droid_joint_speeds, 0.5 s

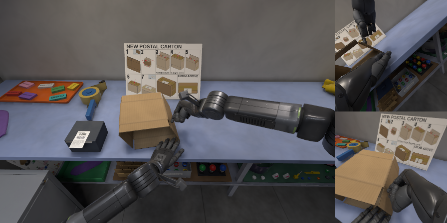R joints 89 35 -100 89 64 -33 76, 592 -42 888, -3 53 -85, 100 6 0, 0, tips 21 44 80, 18 46 124, 6 43 74, -10 40 66, -22 39 60. L joints 28 18 -55 107 -1 -62 46, 460 -26 762, 22 -19 -96, -91 31 -27, 30, tips 55 -104 74, 27 -142 98, 5 -155 100, -19 -146 96, -40 -123 85. Torso joints 263. Base. Head -2 37. Camera 110 -3 1360, 75 -2 -66, -3 -100 0

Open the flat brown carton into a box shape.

[-0.05, -0.10, 0.01, -0.04, -0.13, -0.01, 0.12, 1.00, 0.000, 0.000, 0.000, 0.001, -0.002, -0.001, 0.000, 0.000, 0.000, 0.000, 0.000, 0.000, 0.000, 0.000, 0.000, 0.00, 0.00, 0.00, 0.00, 0.00, 0.00, 0.00, 0.69, 0.000, 0.000, 0.000, -0.001, -0.004, -0.003, -0.002, 0.003, 0.004, 0.002, 0.003, 0.003, 0.000, 0.000, 0.000, 0.000, 0.000, 0.000, 0.000, 0.00, 0.00]
